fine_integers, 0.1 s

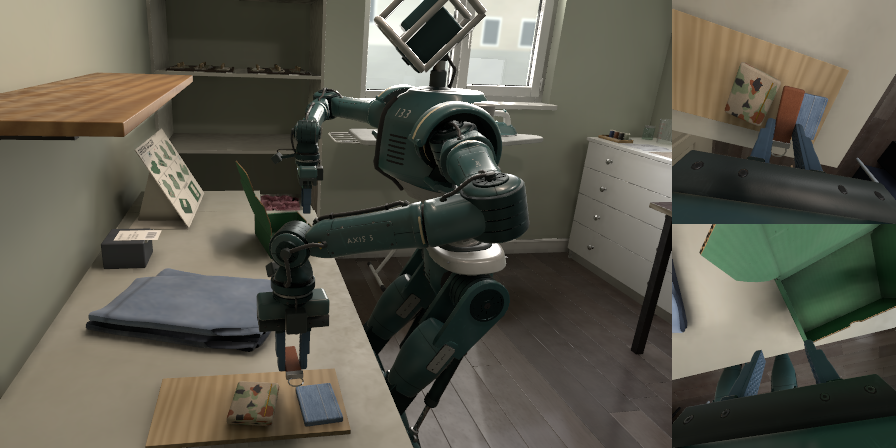R 313 -197 165, 0 0 -100, 0 -100 0, 55. L 382 458 100, -1 0 -100, -100 -10 1, 25. Base. Camera 425 1192 600, -13 -93 -33, -99 13 4
31257,-19712,16525,-31398,-46,-28,5518,38241,45838,9993,23234,-21122,-90,2503,0,0,0

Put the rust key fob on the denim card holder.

31248,-19710,16532,-31399,-49,-33,5518,35145,46089,7793,23326,-21020,-90,1903,-14,-23,1
